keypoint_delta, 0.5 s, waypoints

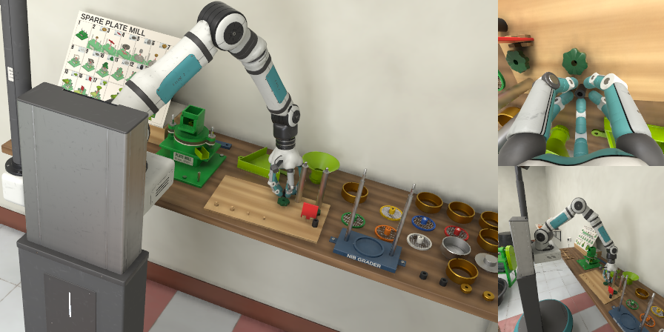R 260 1091 1611, 16 98 -14, -22 17 96, 27, tips 0 -22 146, 20 -7 147, 13 18 147, -13 18 146, -21 -7 146. Base. Camera 1119, 7 53 84, 99 -13 0

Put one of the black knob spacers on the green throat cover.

R500500500494504526506494474t500508501i491504500m494492500r506492500l509502500 B500500499
